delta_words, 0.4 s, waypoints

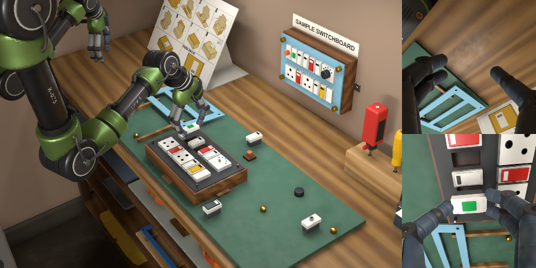R -81 897 1276, 0 100 0, -83 0 -55, 39, tips 0 -28 145, 12 28 146, -12 28 146. L -378 840 1644, 0 100 0, 23 0 97, 56, tips 0 37 146, 12 -36 146, -12 -36 147. Base. Camera 1006, -3 59 81, 100 6 0

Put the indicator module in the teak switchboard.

R left 1 down 14 away 1 tipnear 1 tipleft 1 close 15t500517495i500485496m500485496 L right 0 open 1t500500500i500500500m500500500 B500500500
